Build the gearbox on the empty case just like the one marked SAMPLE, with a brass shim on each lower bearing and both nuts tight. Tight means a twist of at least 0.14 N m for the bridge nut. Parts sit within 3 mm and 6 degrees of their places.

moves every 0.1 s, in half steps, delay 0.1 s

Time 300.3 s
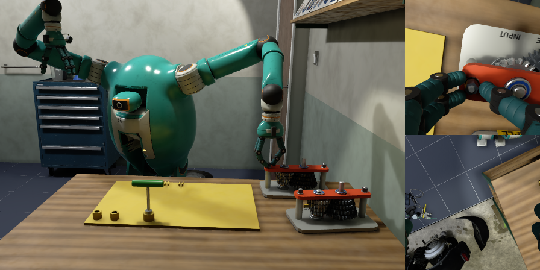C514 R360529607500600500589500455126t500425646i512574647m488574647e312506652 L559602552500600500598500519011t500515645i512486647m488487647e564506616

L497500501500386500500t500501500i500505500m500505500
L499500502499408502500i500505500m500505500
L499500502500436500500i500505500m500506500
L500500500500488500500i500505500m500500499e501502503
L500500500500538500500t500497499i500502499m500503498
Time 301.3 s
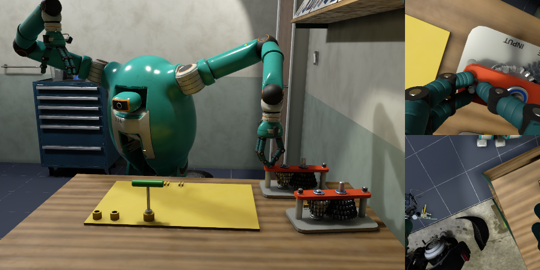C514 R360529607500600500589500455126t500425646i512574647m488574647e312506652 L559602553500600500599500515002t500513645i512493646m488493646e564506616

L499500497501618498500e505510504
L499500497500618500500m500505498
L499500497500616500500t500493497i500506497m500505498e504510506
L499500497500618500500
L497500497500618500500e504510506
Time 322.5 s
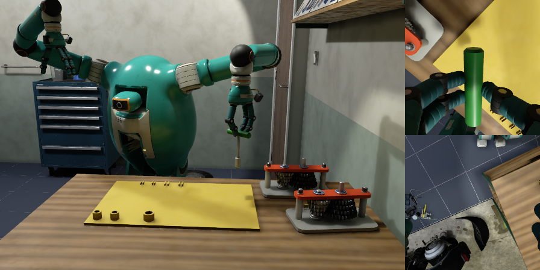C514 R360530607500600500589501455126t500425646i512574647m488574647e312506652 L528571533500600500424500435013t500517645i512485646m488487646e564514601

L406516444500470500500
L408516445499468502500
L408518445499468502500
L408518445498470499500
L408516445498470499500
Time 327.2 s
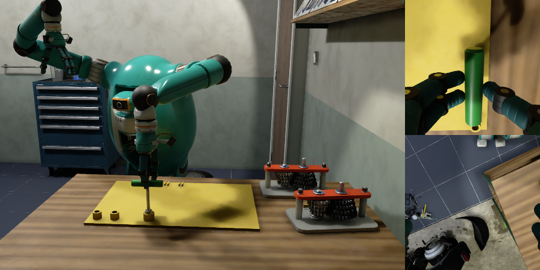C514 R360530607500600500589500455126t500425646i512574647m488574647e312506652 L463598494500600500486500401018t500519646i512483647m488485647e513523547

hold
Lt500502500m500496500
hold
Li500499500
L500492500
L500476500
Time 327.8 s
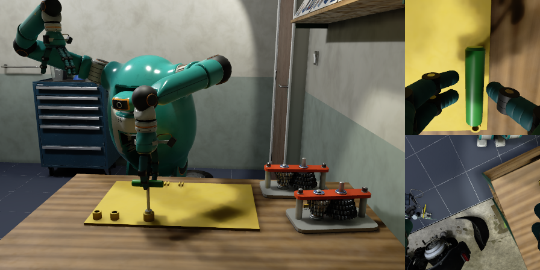C514 R360530607500600500589500455126t500425646i512574647m488574647e312506652 L463599494500600500486500401029t500524645i512478647m488478647e513523547

L500460500t500509500i500492500m500491500e500476504
L502450501t500516500i500485500m500484500
L501436503m500486500
L499420502t500508500
L500422500
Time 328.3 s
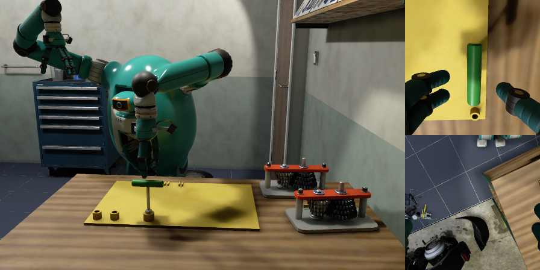C514 R360530607500600500589500455126t500425646i512574647m488574647e312506652 L463587494500600500486500401054t500537645i512466647m488465647e514517548

L500440500
L500464500
L500482500
L500496500
hold
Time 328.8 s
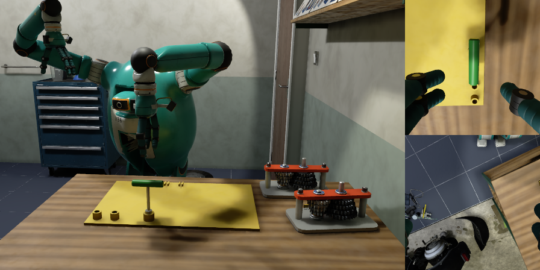C514 R360530607500600500589500455126t500425646i512574647m488574647e312506652 L463574494500600500486500401059t500539645i512463647m488462647e513513549

hold
hold
hold
hold
hold
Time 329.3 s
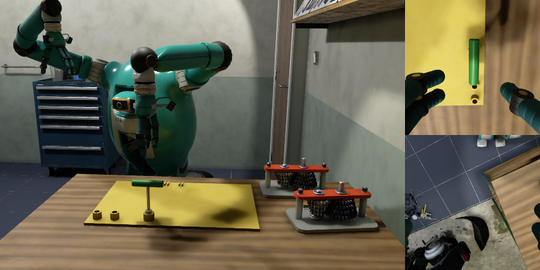C514 R360530607500600500589500455126t500425646i512574647m488574647e312506652 L463574494500600500486500401059t500539645i512463647m488462647e513513549

hold
hold
hold
hold
hold
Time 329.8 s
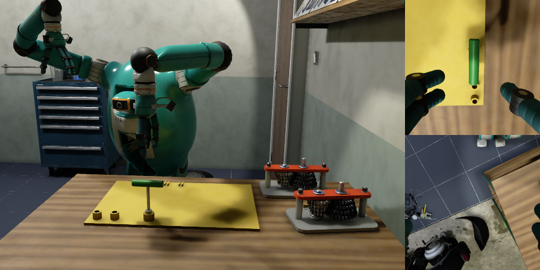C514 R360529607500600500589500455126t500425646i512574647m488574647e312506652 L463574494500600500486500401059t500539645i512463647m488462647e513513549

done
